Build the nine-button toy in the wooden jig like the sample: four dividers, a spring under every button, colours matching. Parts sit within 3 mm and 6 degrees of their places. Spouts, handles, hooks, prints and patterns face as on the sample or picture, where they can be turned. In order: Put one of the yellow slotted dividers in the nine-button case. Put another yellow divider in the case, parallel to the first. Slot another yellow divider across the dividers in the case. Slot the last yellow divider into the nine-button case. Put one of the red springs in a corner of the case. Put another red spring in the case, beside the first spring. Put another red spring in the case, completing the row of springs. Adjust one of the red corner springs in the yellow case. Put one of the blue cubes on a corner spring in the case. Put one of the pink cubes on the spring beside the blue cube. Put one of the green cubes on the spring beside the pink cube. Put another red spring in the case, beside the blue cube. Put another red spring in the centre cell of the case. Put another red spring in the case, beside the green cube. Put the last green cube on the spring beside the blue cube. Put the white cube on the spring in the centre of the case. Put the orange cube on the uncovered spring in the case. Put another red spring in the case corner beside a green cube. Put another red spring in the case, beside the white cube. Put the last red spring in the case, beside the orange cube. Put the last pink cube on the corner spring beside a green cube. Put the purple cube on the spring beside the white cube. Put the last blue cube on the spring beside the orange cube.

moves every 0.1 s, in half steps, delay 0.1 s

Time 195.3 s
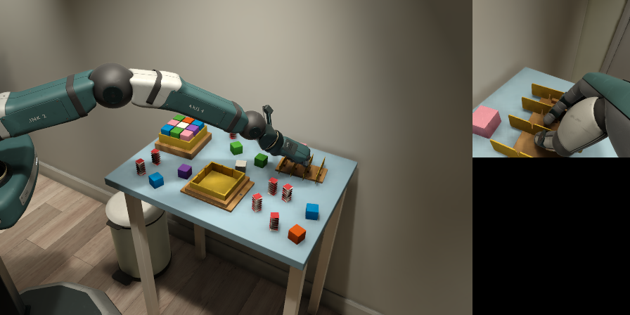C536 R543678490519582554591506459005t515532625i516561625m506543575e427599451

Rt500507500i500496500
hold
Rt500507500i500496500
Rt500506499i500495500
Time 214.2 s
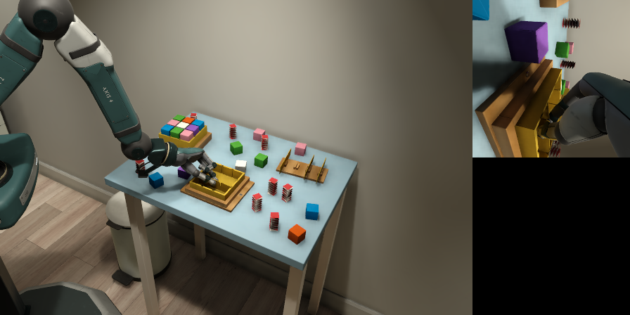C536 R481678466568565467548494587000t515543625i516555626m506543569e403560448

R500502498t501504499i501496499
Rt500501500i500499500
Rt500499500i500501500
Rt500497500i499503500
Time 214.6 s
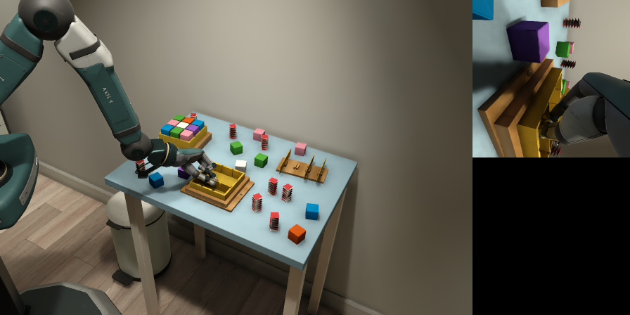C536 R480678466568565466548494587000t515542625i516556626m506543569e403560448

R500502500500500500500t500495500i499505500
Rt501489499i499508499m500500502
Rt501492499i500505499
Ri500502500m500500502
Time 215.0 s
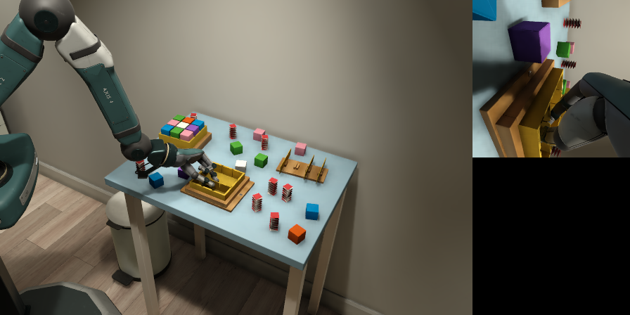C536 R480678466568565466548494587002t515536625i515561626m506543570e403560448

Rt500498500m500500502
Ri500499500m500500502
Rm500500502
Rm500500502
Rm500500502
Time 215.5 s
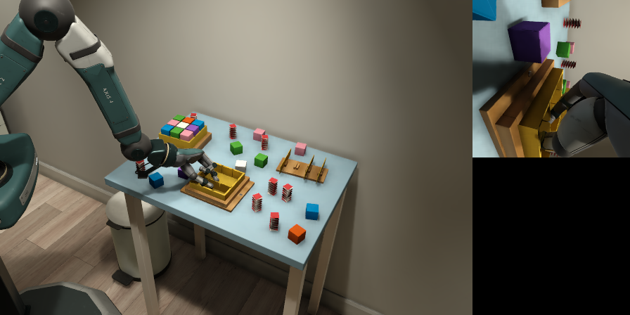C536 R480678466568565466548494587005t515532624i516561625m506543573e403560448

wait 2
R500476498
R502456496502502502500
R505454494509508509500
R509470493517516517500
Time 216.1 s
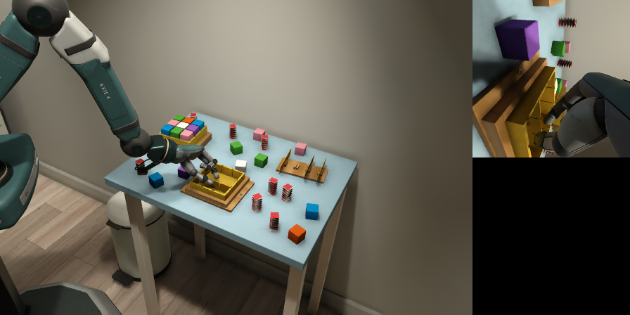C536 R480673465568565466549494587005t515532624i516561625m506543574e400557446

R511478493522520518500
R509480491522522520500
R509480491522522520500
R511480491522522518500
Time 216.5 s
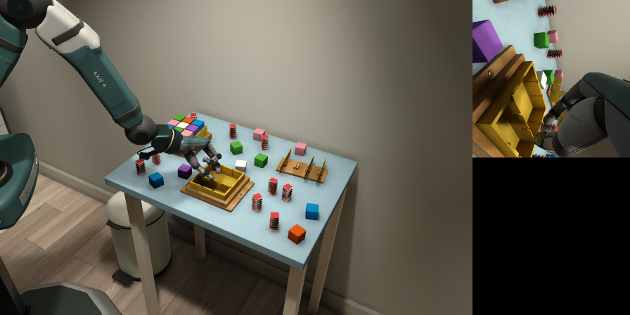C536 R482669464554578469561490579005t515532624i516561625m506543574e395552444

R511482491522524518500
R511482491522524518500
R509482491522524518500
R509484489520524518500
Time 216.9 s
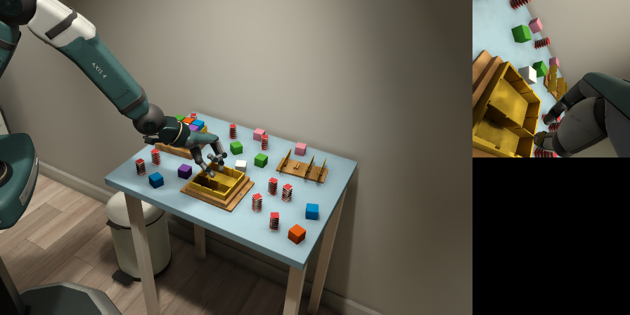C536 R483665462538589474575487565005t515532624i516561625m506543574e392550441

R511484489520526518500
R511484489519526516500
R509484491519526516500
R509484491517526517500
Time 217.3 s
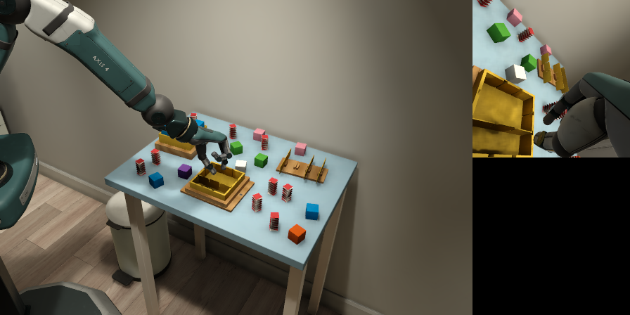C536 R485662461522596482587489548005t515532624i516561625m506543574e391549440

R511484489517526517500
R511484487517528517500
R509484489517528515500
R509486489515526513500
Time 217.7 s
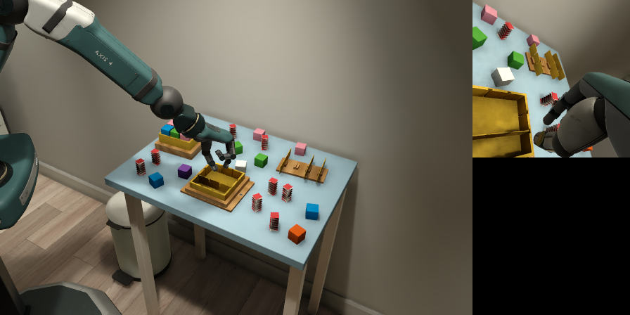C536 R486659459507600493596495529005t515532624i516561625m506543574e391549439

R505492494509516509500
R502496496504506504500
hold
R500500500500500500500
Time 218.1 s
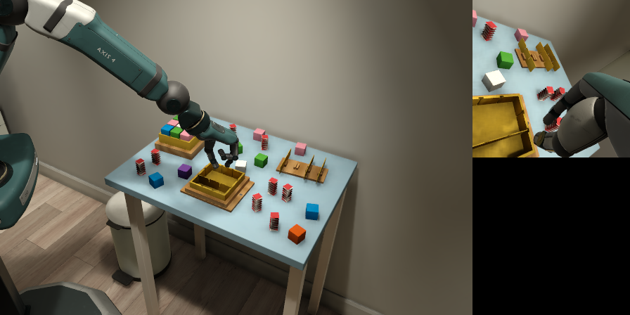C536 R487657458500600500599500517005t515532624i516561625m506543574e391549438

R504502502500500500500
R517502513508508497500
R532502523516516497500
R545504530520520496500
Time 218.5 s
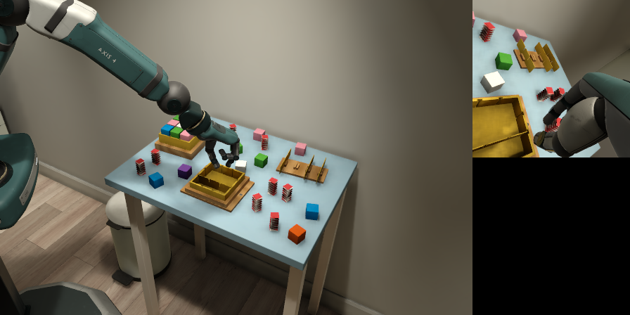C536 R489657459500600502599499515005t515532624i516561625m506543574e392550438

R551506534524522496500
R553506538526524494500
R551504538526524494500
R551504538526524496500
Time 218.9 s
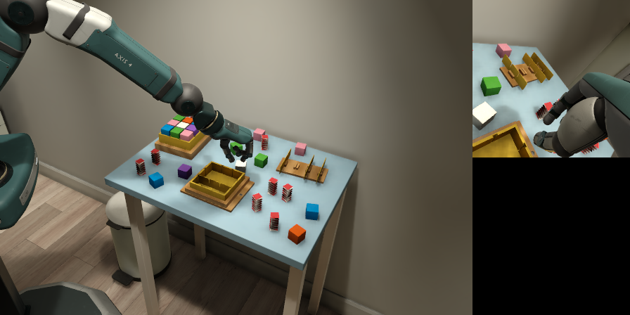C536 R499658467505598518600495498005t515532624i516561625m506543574e399555441

R551506536526524496500
R551508536528522496500
R551506538528522496500
R551506538528522496500
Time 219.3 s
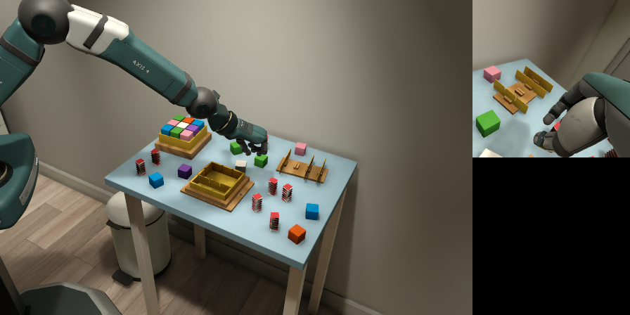C536 R510659475512593535598495480005t515532624i516561625m506543574e406561444

R551506536528522496500
R551506534528520496500
R551506536528520496500
R551508538530520497500
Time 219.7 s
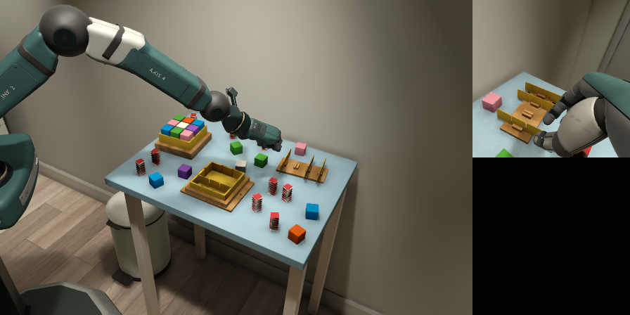C536 R522660483521584550593499464005t515532624i516561625m506543574e412568447

R549508536530520497500
R543506530526516498500
R534504523520512498500
R521502512512508499500
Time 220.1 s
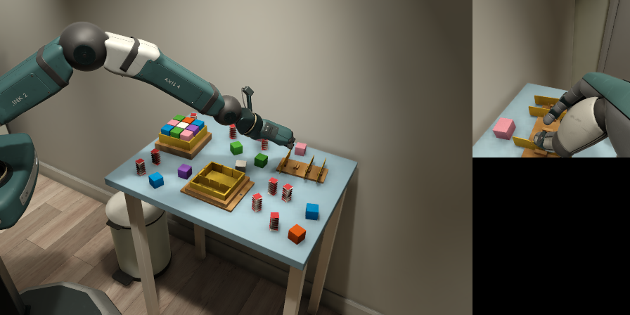C536 R532661492529572563588506452005t515532624i516561625m506543574e418577450

hold
hold
R500500500
R500502500
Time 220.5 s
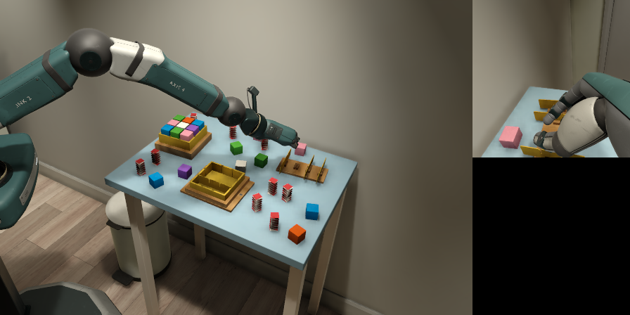C536 R535661493532569566586508450005t515532624i516561625m506543574e419580451

R500516500
R500532500
R500546500
R500554500
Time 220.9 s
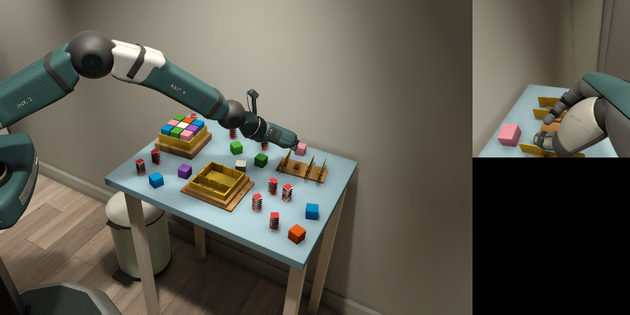C536 R535664493532569566586508450005t515532624i516561625m506543574e420582451

R500552498
R500546498
R500536500
R500526500
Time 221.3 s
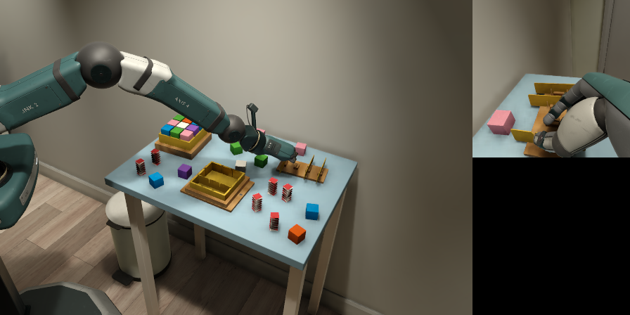C536 R535675493532569565586508450005t515532624i516561625m506543574e423588452

hold
hold
R500500500
Rt500505500i500495500
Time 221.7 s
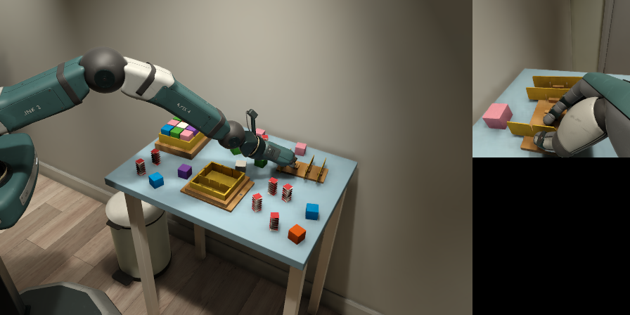C536 R535678493532569566586508450005t515532624i516561625m506543574e424590452

R500500500
Rt500505500
Rt500505500i501495500
Rt500504500i501495500
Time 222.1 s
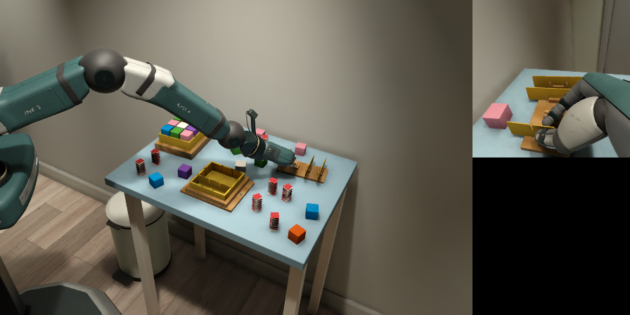C536 R535679493532569565586508450000t515536624i516557625m506543574e424590452

Rt500505500i501495500
hold
Rt500504498i500496498m500500499
Rt500503498m500500497
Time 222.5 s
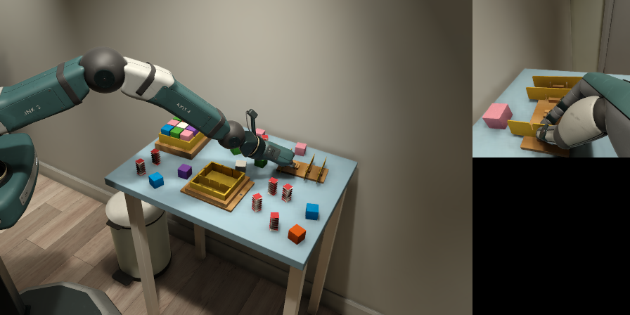C536 R535678493532569565586508450000t516540625i517553626m506543574e424590452

Rt500506498i501494498
Rm500500497
R500494500m500500497
R500484500
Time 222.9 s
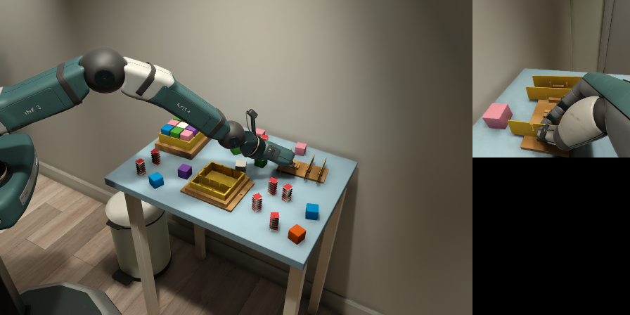C536 R535679493532569565586508450000t515540624i517552626m506543571e424590452

R498470500496498498500
R494460501490492497500
R488456499483486493500
R480456500477480492500
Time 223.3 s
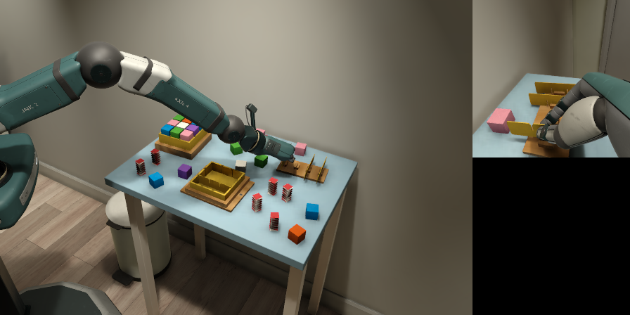C536 R535673493531570564587506452000t515540624i517552626m506543569e422586452

R474460500473478490500
R466468499471476490500
R460476499471476490500
R458480500471476492500
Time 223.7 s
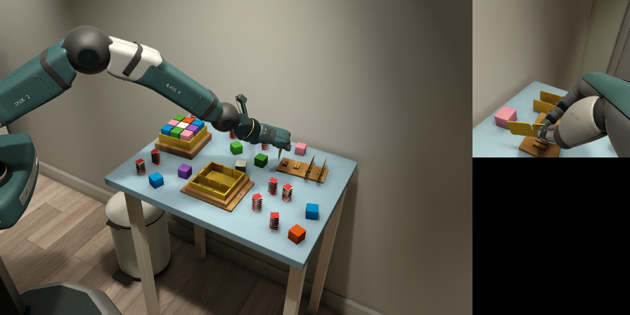C536 R529665493527579554594492466000t515540624i517552626m506543569e418578451

R456486500471476492500
R454490498471476490500
R454492498473476490500
R454494498473476490500
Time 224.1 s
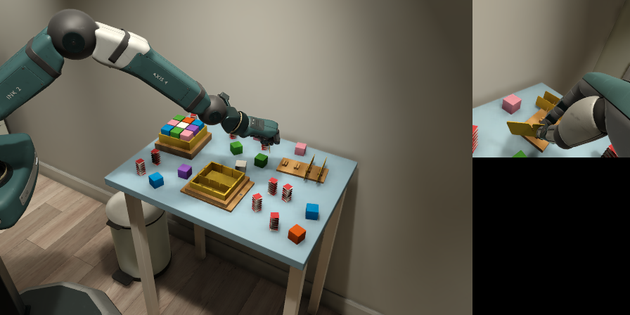C536 R520662491525588541597480486000t515540624i517552626m506543569e412570450

R454496500473476492500
R454496500473476492500
R454496500473476490500
R454496498473476490500
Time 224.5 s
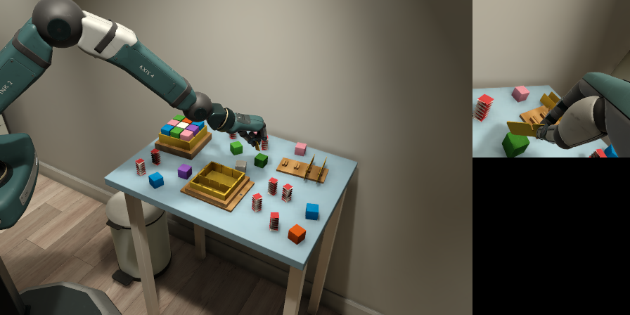C536 R510661490525593527596472507000t515540624i517552626m506543569e407563450

R454494498473476490500
R454494498473476490500
R454496498473476490500
R454498500473476490500
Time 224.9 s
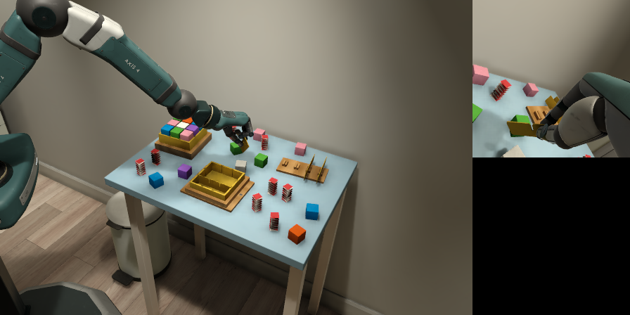C536 R500660489529595512590468529000t515540624i517552626m506543569e401558449

R454498500473476490500
R454496498473476488500
R454496498473476488500
R454496498473476488500
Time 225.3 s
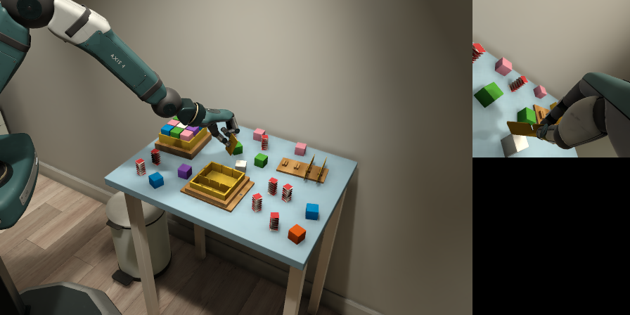C536 R491660488536593499580469551000t515540624i517552626m506543569e395554449

R454498498473476490500
R454500498473476488500
R453500496473476488500
R453502496475476488500
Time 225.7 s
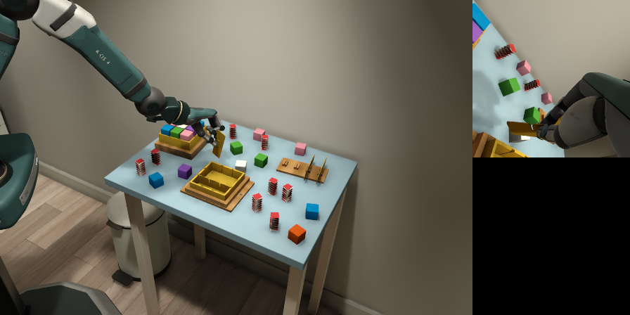C536 R481659487545588488567475570000t515540624i517552626m506543569e389550448

R454506498475476488500
R454510498475476488500
R464518497477480490500
R478532498483486493500
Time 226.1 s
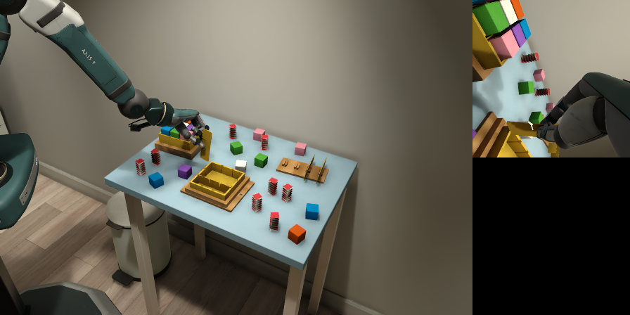C536 R472660486556581481551484584000t515540624i517552626m506543569e385547448

R490532499492492497500t502505499m500500499
R498516500
hold
R500500500
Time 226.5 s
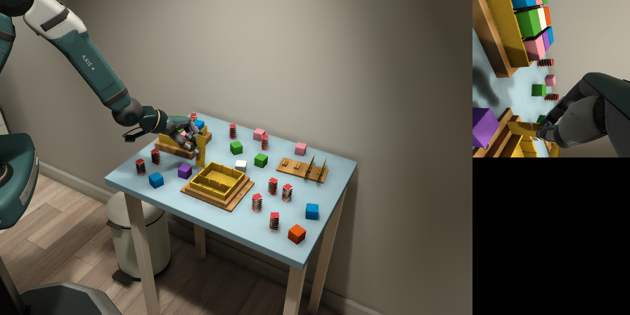C536 R469665486560577479545489589000t516540625i517552626m506543568e387549450

hold
R500502500498498496500
R500504498495494488500
R498506498493492485500
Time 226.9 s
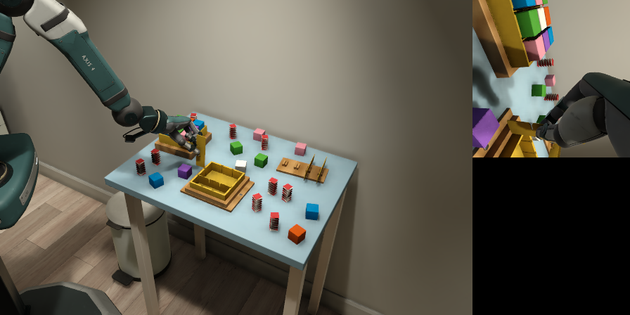C536 R469665486561576479544489589000t516540625i517552626m506543568e387549450

R498506498492490483500
R506502495493494485500
R517496490
R527492486500504498500
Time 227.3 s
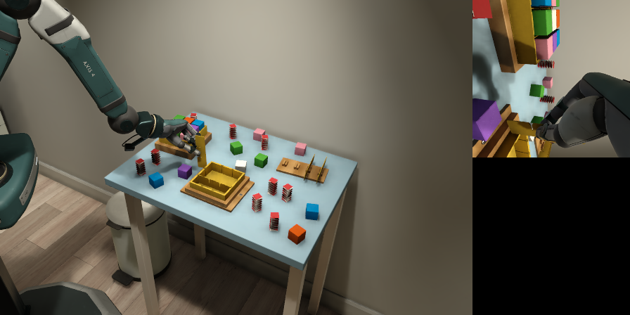C536 R470665485571568479537489592000t516540625i517552626m506543568e390551451

R532494481500506500500
R536500479500508500500
R536508479500508500500
R532514481500506500500
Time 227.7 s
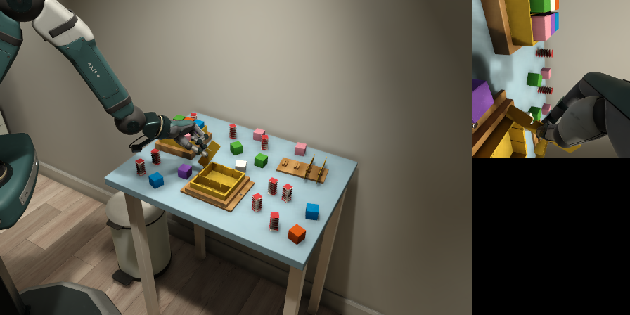C536 R476664482570567476541489591000t516540625i517552626m506543568e392552450

R529518485500504500500
R523518486500504500500
R515516489t500506498
R507512493500502498500
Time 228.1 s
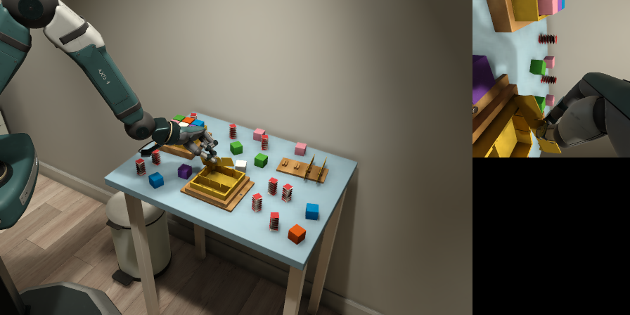C536 R482668478569567474544489589000t516540625i517552626m506543568e396555450

R504506498
R502502500500500500500
hold
hold
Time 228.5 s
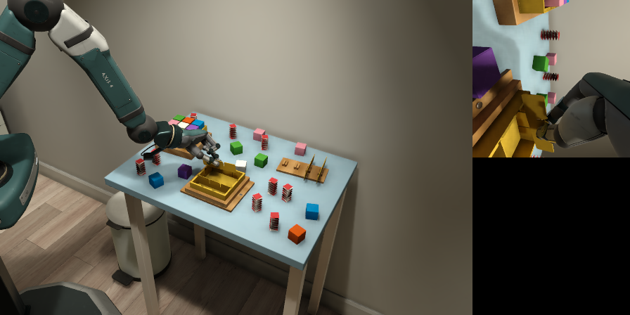C536 R483669478569567473545489589000t516540625i517552626m506543568e398556450

R504500498496500502500
R506502495494498505500
R508506495494498503500
R508512495498500500500
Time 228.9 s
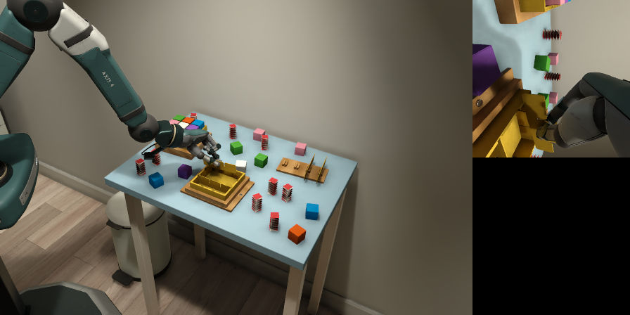C536 R484670477568567472545492589000t516540625i517552626m506543568e398556450

R506512495
R504508496
R503494494498502502500
R505482490499502506500
